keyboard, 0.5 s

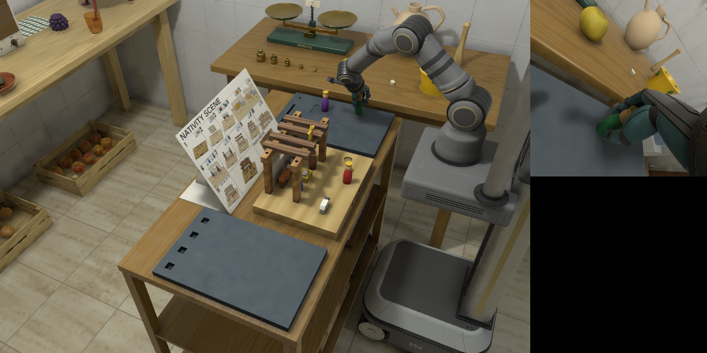R 309 989 1486, 1 100 0, 73 0 68, 23, tips 12 21 105, 18 57 106, 3 56 105. Base. Camera 1052, -3 67 74, 100 5 0

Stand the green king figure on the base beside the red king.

> a18 r41 s77 q16 x15
